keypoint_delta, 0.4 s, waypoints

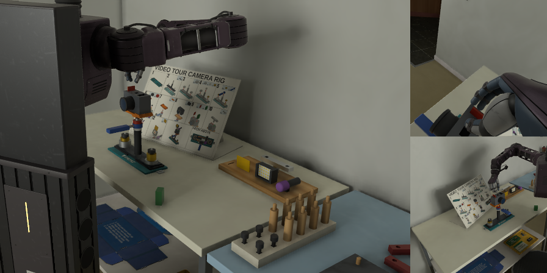R -230 349 1506, -20 95 -23, -76 -1 65, 21, tips 12 23 104, 20 56 105, 5 57 105, -8 34 55, -18 33 49. Base. Camera 636, 1 34 94, 100 -3 0

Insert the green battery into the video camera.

R506498453538503505508503490t500496500i500506500m500504500r500500500l500500500
